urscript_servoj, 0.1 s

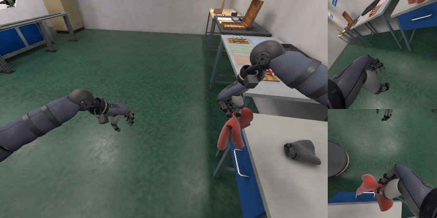R joints 89 53 -75 100 93 -91 -8, 502 -247 1023, -23 -34 -91, 52 75 -41, 4, tips 18 29 125, 22 49 125, 3 48 126, -13 47 121, -28 49 110. L joints 62 52 -65 102 76 -58 -3, 556 177 907, 0 -1 -100, -67 74 -1, 42, tips 15 -18 124, 21 -75 126, 4 -75 126, -13 -76 122, -27 -78 109. Torso joints 670. Base. Head 0 42. Camera 134 1 1388, 74 0 -67, 0 -100 0
servoj([1.5447, 0.9173, -1.3088, 1.7395, 1.6260, -1.5909, -0.1350]) # right
rq_move(244) # right
set_thumb([0.018, 0.029, 0.125]) # right
set_index([0.022, 0.049, 0.125]) # right
set_middle([0.003, 0.048, 0.126]) # right
set_ring([-0.013, 0.047, 0.121]) # right
set_little([-0.028, 0.049, 0.110]) # right
servoj([1.0896, 0.9043, -1.1392, 1.7788, 1.3262, -1.0161, -0.0487]) # left
rq_move(143) # left
set_thumb([0.015, -0.018, 0.124]) # left
set_index([0.021, -0.075, 0.126]) # left
set_middle([0.004, -0.075, 0.126]) # left
set_ring([-0.013, -0.076, 0.122]) # left
set_little([-0.027, -0.078, 0.109]) # left
set_torso([0.670])
set_base([0.000, 0.000, 0.0000])
set_head([-0.0005, 0.7315])

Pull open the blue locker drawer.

servoj([1.5434, 0.9240, -1.3075, 1.7458, 1.6269, -1.5907, -0.1349]) # right
rq_move(255) # right
set_thumb([0.017, 0.052, 0.118]) # right
set_index([0.020, 0.038, 0.121]) # right
set_middle([0.004, 0.042, 0.123]) # right
set_little([-0.028, 0.050, 0.109]) # right
servoj([1.0915, 0.9030, -1.1395, 1.7828, 1.3225, -1.0184, -0.0429]) # left
set_ring([-0.013, -0.075, 0.122]) # left
set_base([0.010, -0.001, -0.1128])
